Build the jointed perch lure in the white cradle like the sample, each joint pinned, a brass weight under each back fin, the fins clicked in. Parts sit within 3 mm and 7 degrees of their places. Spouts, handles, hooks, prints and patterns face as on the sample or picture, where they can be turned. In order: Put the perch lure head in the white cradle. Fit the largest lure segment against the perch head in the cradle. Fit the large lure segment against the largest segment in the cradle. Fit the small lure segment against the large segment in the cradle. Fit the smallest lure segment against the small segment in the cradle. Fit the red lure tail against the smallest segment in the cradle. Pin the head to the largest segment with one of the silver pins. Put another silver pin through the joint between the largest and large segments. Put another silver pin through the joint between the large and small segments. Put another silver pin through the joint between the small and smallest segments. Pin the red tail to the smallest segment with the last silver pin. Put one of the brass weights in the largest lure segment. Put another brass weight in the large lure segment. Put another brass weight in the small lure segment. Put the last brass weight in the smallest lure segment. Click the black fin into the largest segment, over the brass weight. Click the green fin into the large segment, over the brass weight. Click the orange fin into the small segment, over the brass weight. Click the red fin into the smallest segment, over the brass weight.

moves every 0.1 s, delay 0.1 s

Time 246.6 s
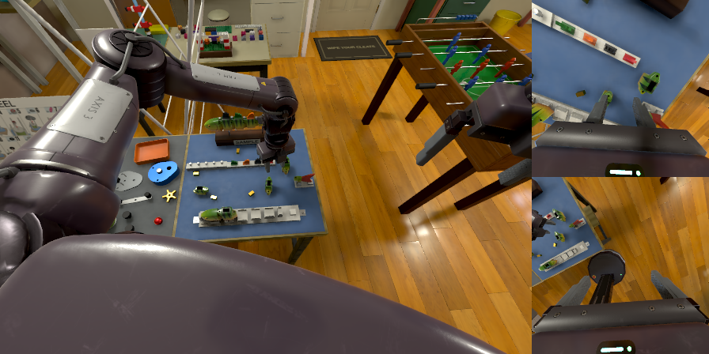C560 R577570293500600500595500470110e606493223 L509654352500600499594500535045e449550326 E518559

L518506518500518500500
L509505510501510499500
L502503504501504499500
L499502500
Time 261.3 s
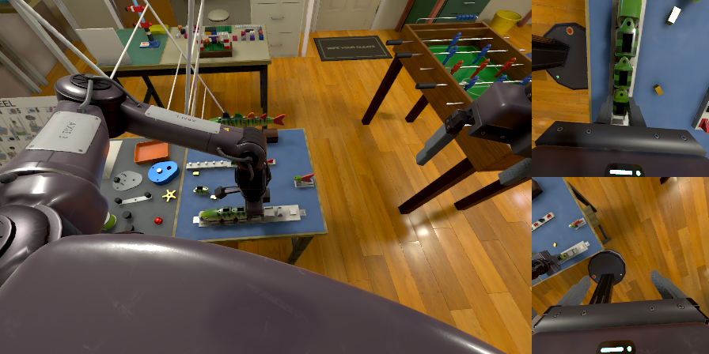C560 R577570294500600500595500470110e606493223 L491661313500600500493500600025e424563321 E518559

L499506500
L499504499
hold
L500500499
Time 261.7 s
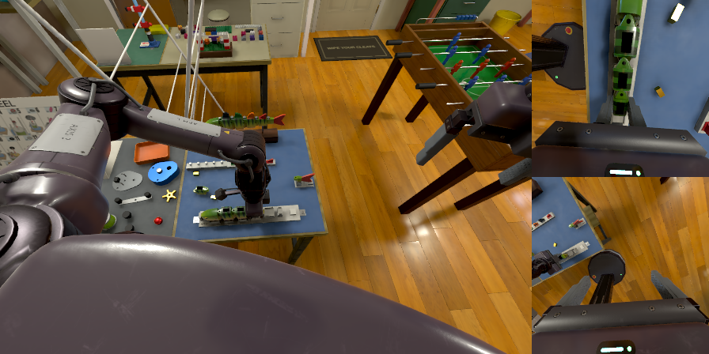C560 R577570294500600500595500470110e606493223 L491664313500600500493500600025e424565321 E518559

hold
hold
L500500499500500500512
hold
hold
L499500499
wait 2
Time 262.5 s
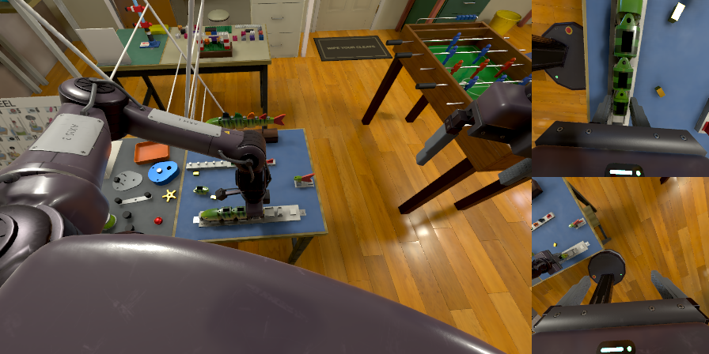C560 R577570294500600500595500470110e606493223 L491664313500600500493500600037e424565321 E518559

hold
hold
L500492499
L499484499
L498476500
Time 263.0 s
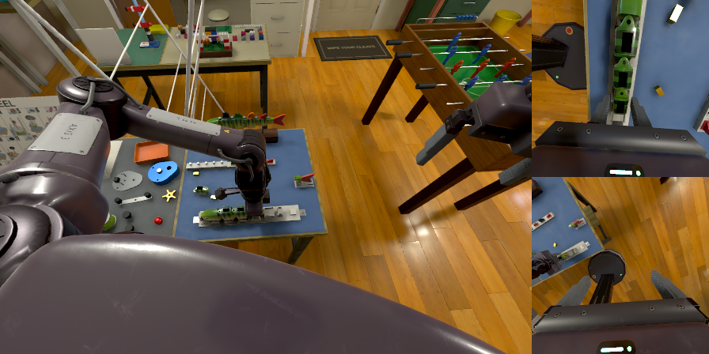C560 R577570293500600500595500470110e606493223 L491662313500600500493500600037e424564321 E518559

L494472502e494478502
L478479508500501500500e481475496
L462490516500502500500e465481487
L454500519500503500500
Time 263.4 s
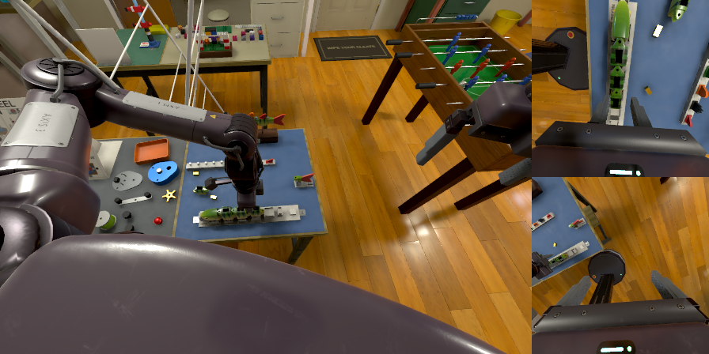C560 R577570294500600500595500470110e605493223 L484652316500600500494500600037e418556321 E518559

L452505520500503500500
L453507520500503500500
L454509520500503500500
L455510519
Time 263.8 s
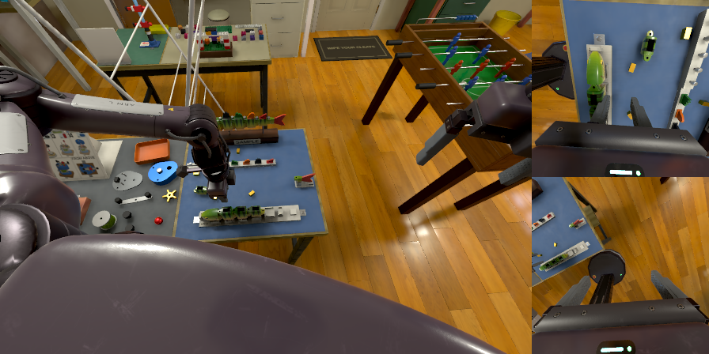C560 R577570294500600500595500470110e606493223 L464655325501600500498500600037e402553310 E518559

L456510519500502500500
L460510516500503500500
L467510513501502501500
L478509509501501501500
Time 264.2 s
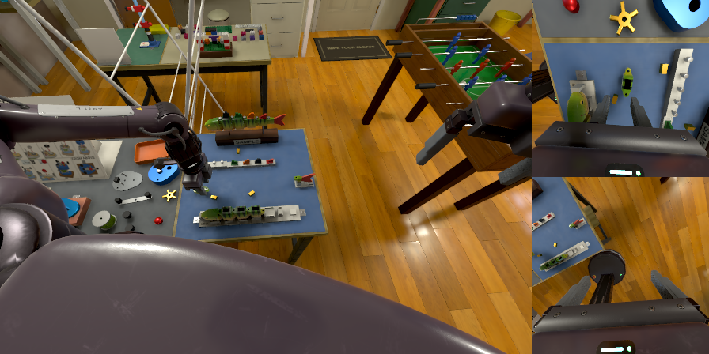C560 R577570294500600500595500470110e606493223 L446659333501600499502501600037e391553301 E518559

L489506505
L496503501
L500502499
hold
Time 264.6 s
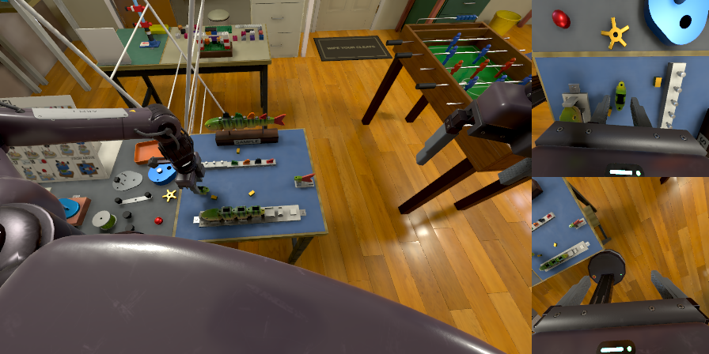C560 R577570294500600500595500470110e606493223 L441662335500600500502500600037e390554298 E518559

hold
hold
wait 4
L501503499
L501508500
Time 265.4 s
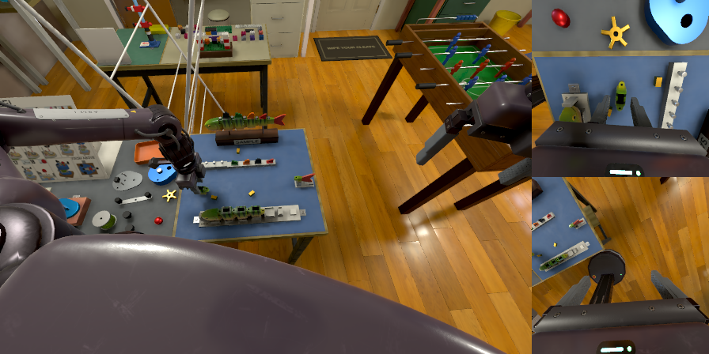C560 R577570294500600500595500470110e606493223 L441663335500600500502500600037e390554299 E518559

L501512500
L501515499
L501512499
L500507499
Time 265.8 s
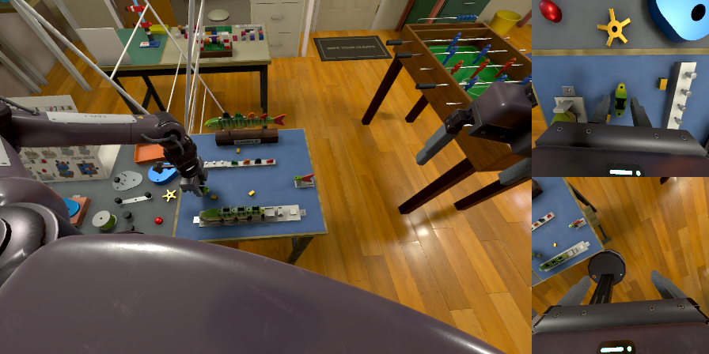C560 R577570294500600500595500470110e606493223 L442669335500600500502500600037e392556301 E518559

L500503499
hold
hold
L500499499500500500463
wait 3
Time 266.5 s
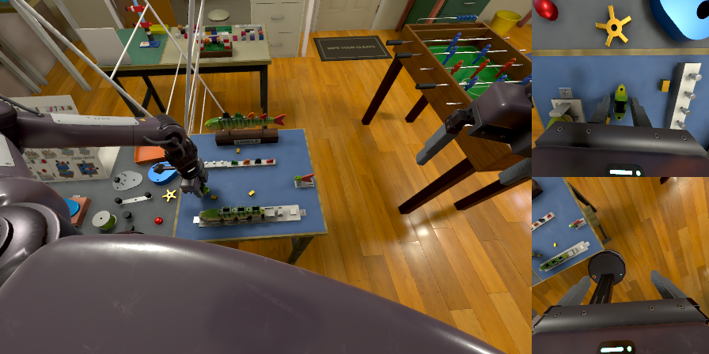C560 R577570294500600500595500470110e606493223 L441670335500600500502500600037e392556301 E518559

hold
hold
hold
hold
L502492498500502500500
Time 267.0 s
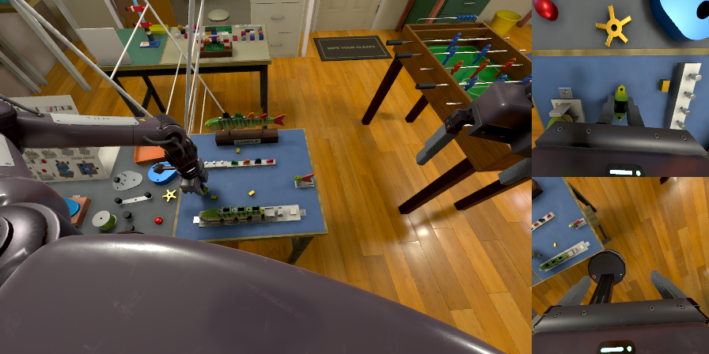C560 R577570294500600500595500470110e606493223 L441670335500600500502500600020e392556301 E518559

L505485497500507500500
L514483495500519500500
L523485491500532500500e508494510
L528486489500538500500e512493514
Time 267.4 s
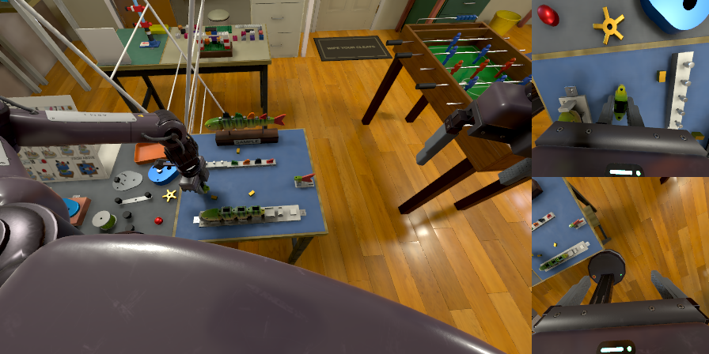C560 R577570294500600500595500470110e606493223 L444665334500600500517500599020e392555301 E518559

L529487489500540500500
L529488489500540500500
L529488489500540500500
L529487489500540500500
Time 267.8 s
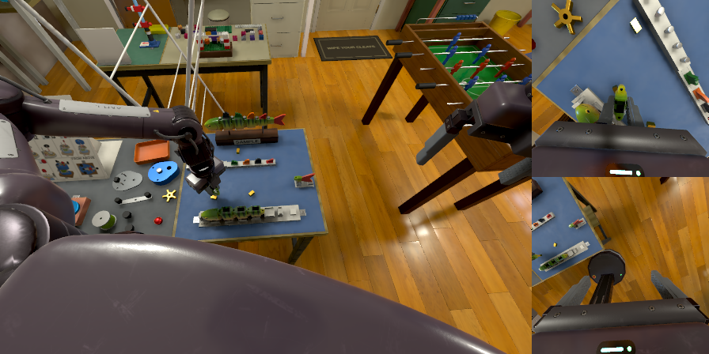C560 R577570294500600500595500470110e606493223 L457660330500600500570500572020e397553307 E518559

L528488488500541500500e521492517
L528488488500541499500
L529489489500540500500
L529489489500540500500
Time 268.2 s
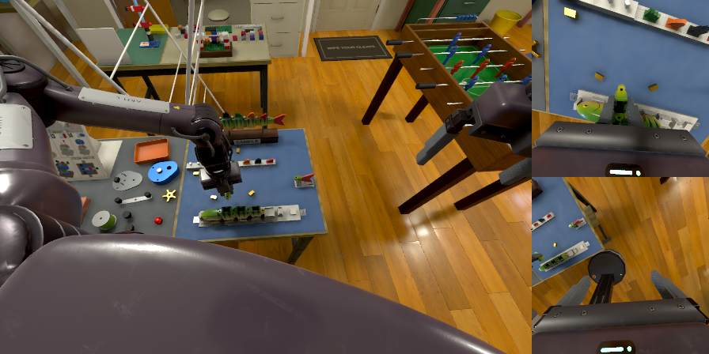C560 R577570294500600500595500470110e606493223 L469654325500600500599500517020e405550313 E518559

L528490489500540500500
L528491489500540500500
L529492489500540500500e529492513
L528494489500540499500e532492512
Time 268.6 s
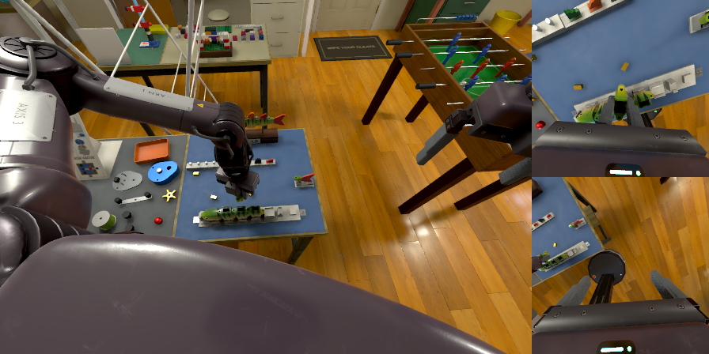C560 R577570294500600500595500470110e606493223 L482650321500600500590500456020e417548320 E518559

L528497489500540499500
L528501489500540500500
L527505489500539500500
L524514490500535500500
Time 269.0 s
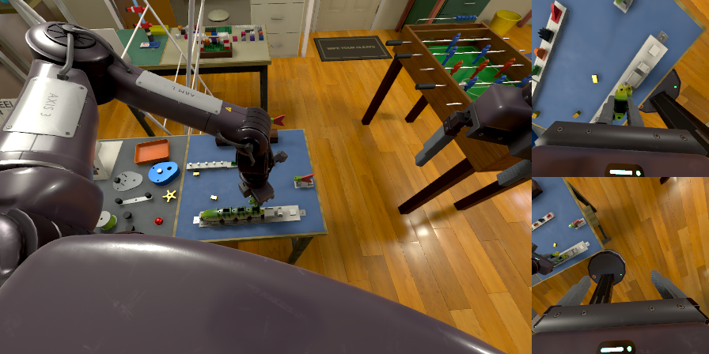C560 R577571294500600500595500470110e606493223 L495650317500600500548500412020e430546325 E518559

L519522492500528499500
L511520495500516499500
L503515498500506500500
L500508499
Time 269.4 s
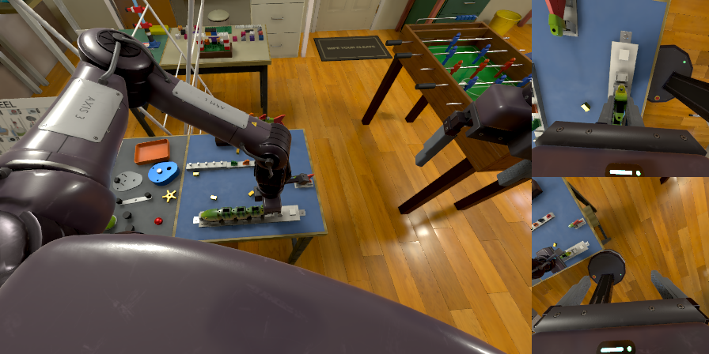C560 R577571293500600500595500470110e606493223 L503658313500600500509500400020e441550326 E518559

L499503499
hold
hold
hold
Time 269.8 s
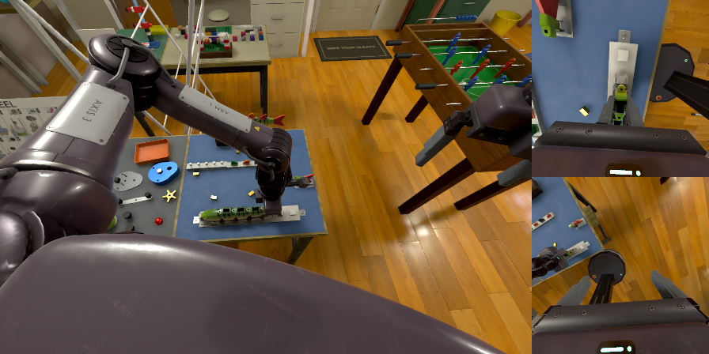C560 R577571293500600500595500470110e606493223 L503660313500600500507500400020e443551326 E518559

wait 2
L498499500
hold
L498500499
hold
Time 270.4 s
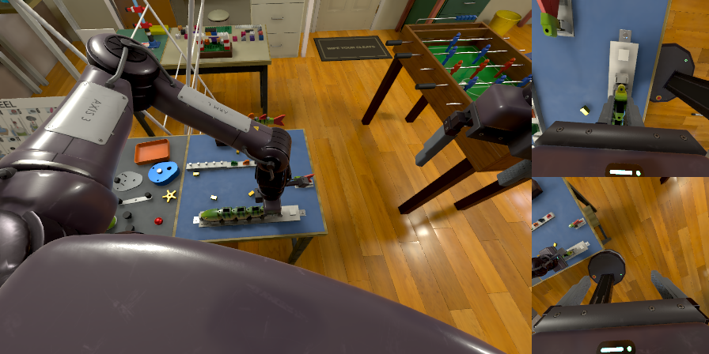C560 R577571293500600500595500470110e606493223 L503660314500600500507500400020e442551326 E518559

hold
L498502500500501499500
L497505500500501498500
L497507500e499501500
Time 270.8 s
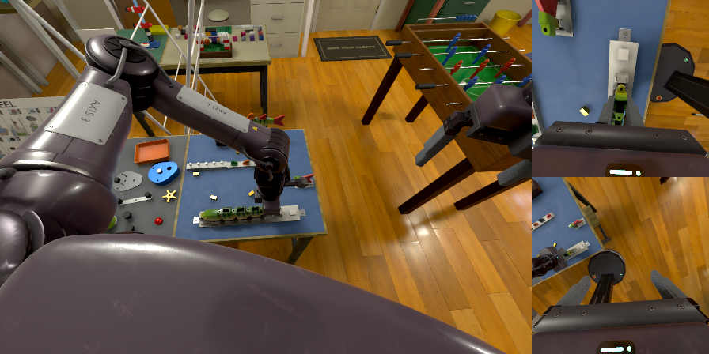C560 R577571293500600500595500470110e606493223 L503661314500600500507500400020e442551326 E518559

L498507499
L499505499
L500504499
hold
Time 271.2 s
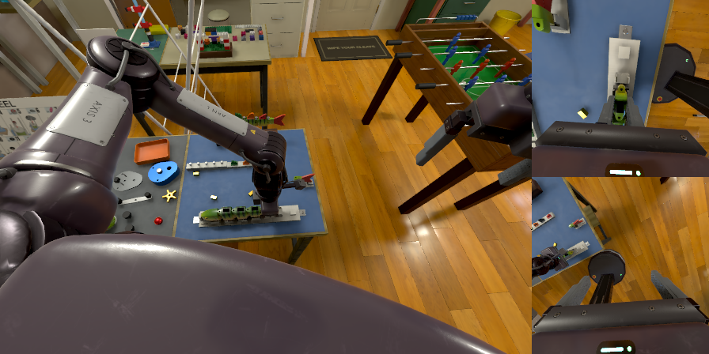C560 R577570293500600500595500470110e606493223 L502664314501600500506500400020e442552326 E518559

hold
hold
L500500500
L500500500500500500513
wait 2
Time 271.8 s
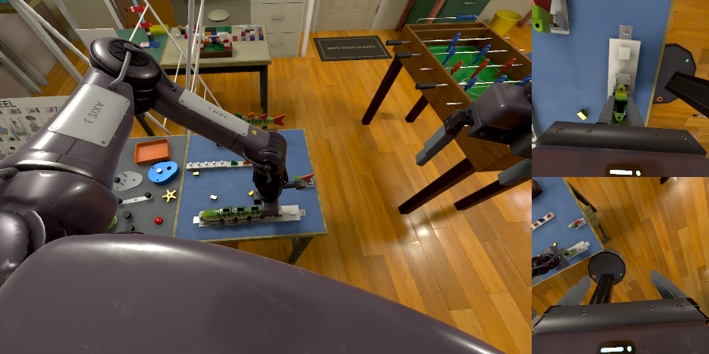C560 R577570293500600500595500470110e606493223 L502664314501600500506500400020e442552326 E518559

hold
hold
hold
L500499499
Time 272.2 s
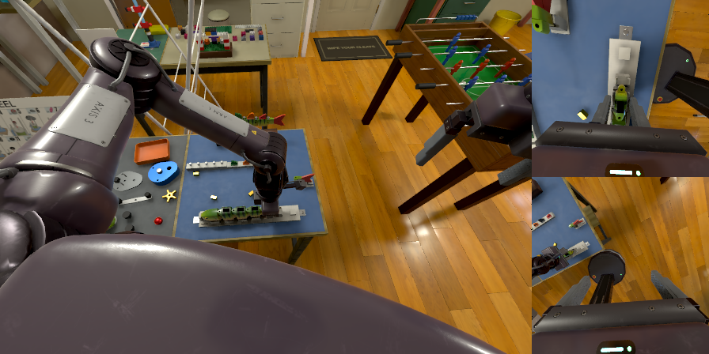C560 R577570293500600500595500470110e606493223 L503664314501600500506500400033e442552326 E518559

hold
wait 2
L499492499
L499484500
L500476501
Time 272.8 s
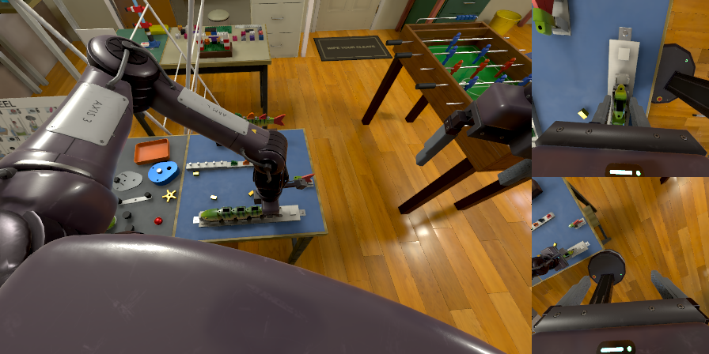C560 R577570293500600500595500470110e606493223 L503662314501600500506500400033e442552326 E518559

L503471503500500500491
L516476515
L529486527
L536494533500500501500
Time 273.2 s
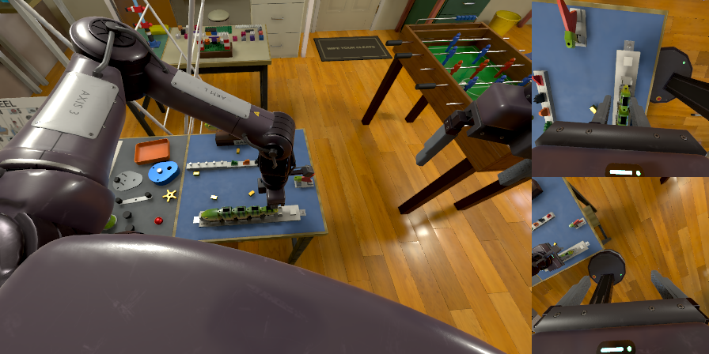C560 R577570294500600500595500470110e606493223 L508652319501600500506500400033e442546327 E518559

L537499535
L536501534
L535502533501499500500
L530503529
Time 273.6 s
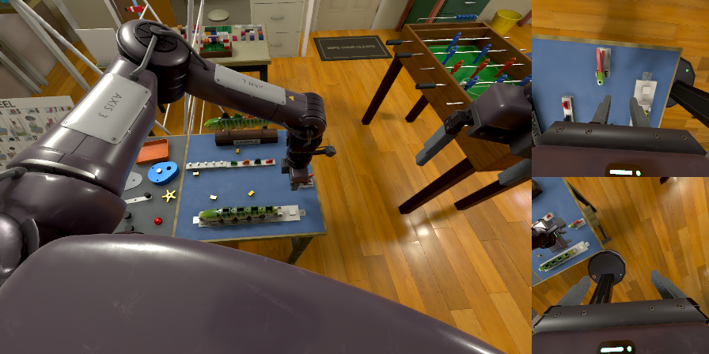C560 R577570293500600500595500470110e605493223 L524651334500600499507499400033e457546326 E518559

L524504524
L516505517
L509504509
L503503503
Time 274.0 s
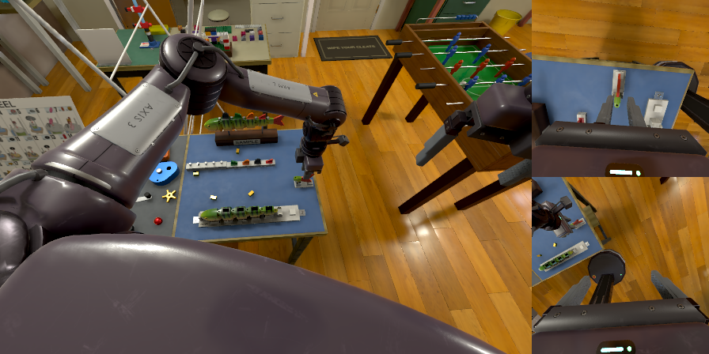C560 R577570293500600500595500470110e605493223 L534654344500600500507500400024e470550323 E518559

L499502500500500500500
hold
hold
hold
L499505500
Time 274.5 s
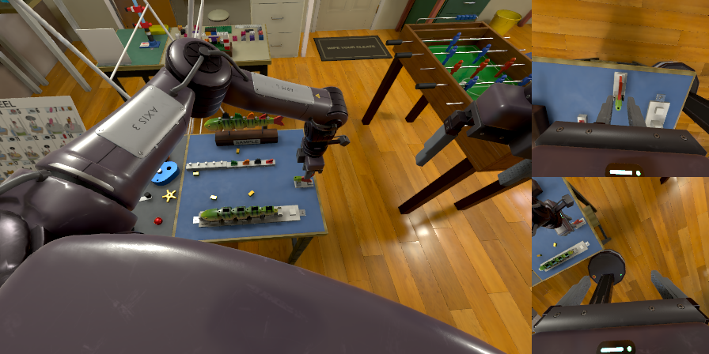C560 R577570293500600500595500470110e606493223 L534655344500600500507500400024e472551322 E518559

L499511501
L498518500
L498521500
L499517499
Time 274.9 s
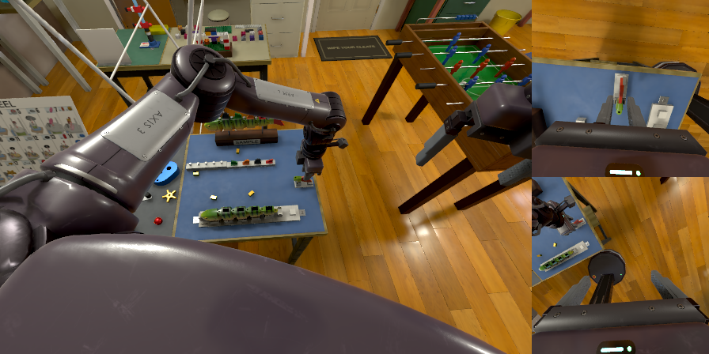C560 R577570293500600500595500470110e605493223 L534659345500600500507500400024e473554322 E518559

L499510499
hold
L498500499
L498500499500500500476
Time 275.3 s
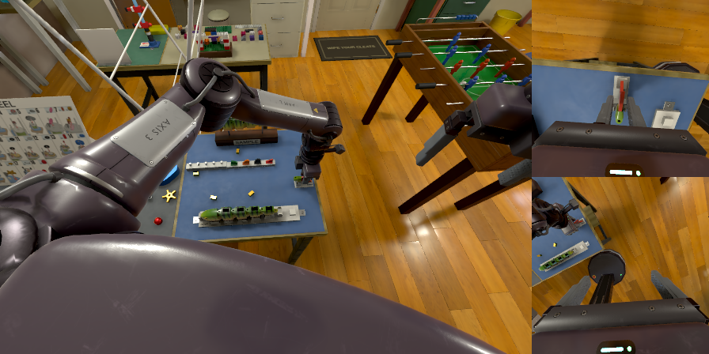C560 R577570293500600500595500470110e605493223 L534665345500600500507500400024e475557321 E518559

hold
hold
L499499499
hold
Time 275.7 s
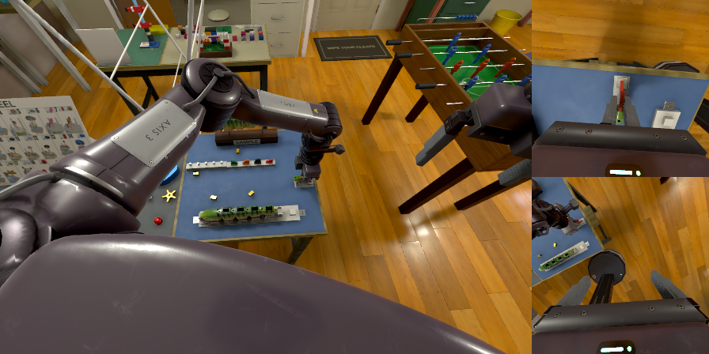C560 R577570293500600500595500470110e606493223 L534665345500600500507500400006e475557321 E518559

hold
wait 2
L499492499
L498485498
L494478492
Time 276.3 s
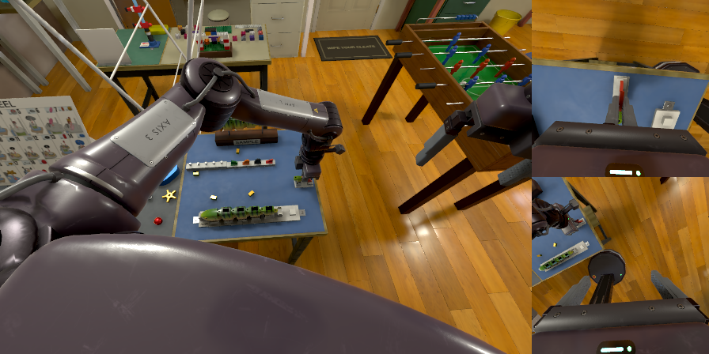C560 R577570293500600500595500470110e605493223 L534664345500600500507500400005e475557321 E518559

L489476483
L482484471e477485507
L476495461
L474501457
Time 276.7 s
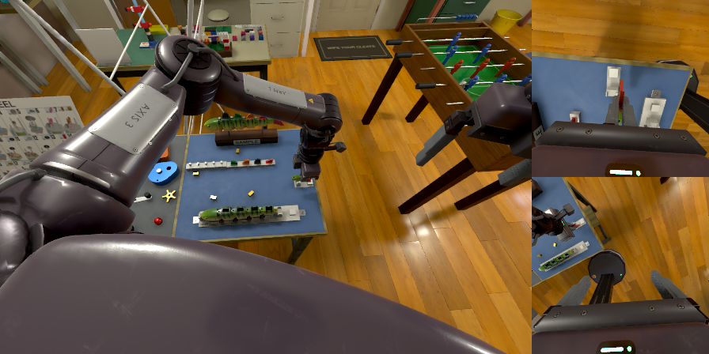C560 R577570293500600500595500470110e605493222 L531656340500600500507500400005e466550324 E518559

L476503458
L479505463
L483506471
L488506481
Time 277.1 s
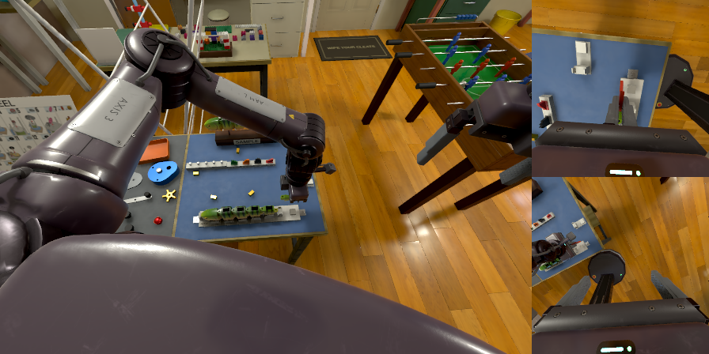C560 R577570293500600500595500470110e606493223 L520656320500600500507500400005e457549326 E518559

L493506489
L497504494
L498502498
hold
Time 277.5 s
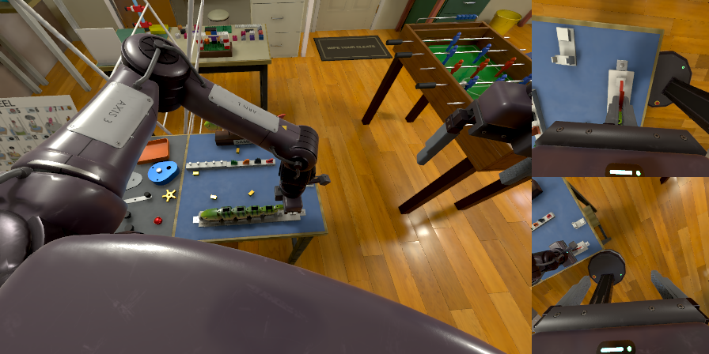C560 R577570293500600500595500470110e605493223 L517659314500600500507500400005e455551326 E518559

hold
hold
L498502500
L497505500
L497507500
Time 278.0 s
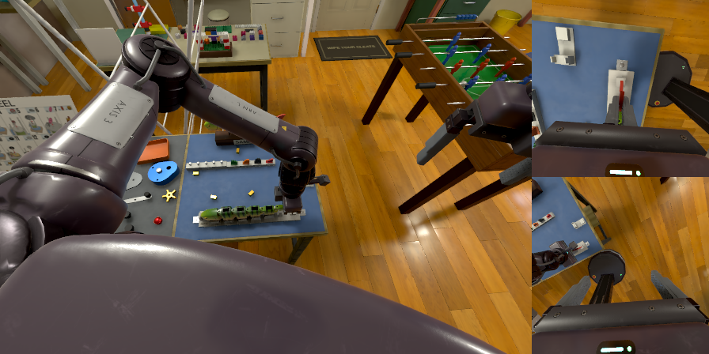C560 R577570293500600500595500470110e605493223 L517660315500600500507500400005e455551326 E518559

L498508500
L499506499
L499504499
hold
